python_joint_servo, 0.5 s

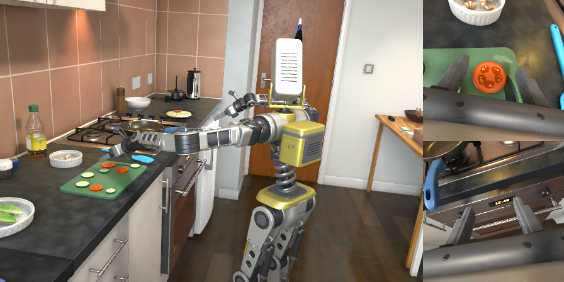R joints 94 49 -88 115 -123 50 48, 540 -87 151, 70 44 -56, 53 -85 0, 60. L joints 105 89 -117 90 -125 29 43, 522 586 54, 79 26 -56, 31 -95 0, 72. Torso joints 482. Base. Camera -889 1332 618, 69 -67 -29, -68 -73 6
right.servo_j([1.646, 0.853, -1.530, 2.006, -2.144, 0.865, 0.830])
right.gripper.move(0.060)
left.servo_j([1.838, 1.553, -2.037, 1.579, -2.182, 0.499, 0.755])
left.gripper.move(0.072)
torso.move(0.482)
base.move(0.000, 0.000, 0.000)

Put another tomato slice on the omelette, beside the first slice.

left.servo_j([1.770, 1.517, -2.066, 1.543, -2.284, 0.422, 0.885])
